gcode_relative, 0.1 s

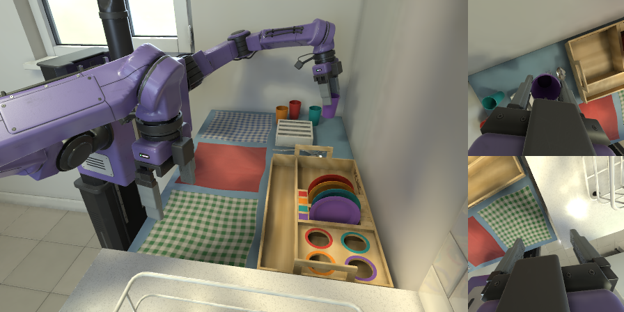R 348 -260 1067, 0 0 -100, 0 -100 0, 94. L 535 399 1027, 32 -9 -94, -29 -96 -1, 53. Base. Camera 621 -588 1405, -35 77 -54, 92 40 -2

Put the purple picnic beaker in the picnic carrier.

T2 G91 G1 X2.5 Y-17.9 Z1.3 A-0.1 B-0.1 C-2.8 S49.0
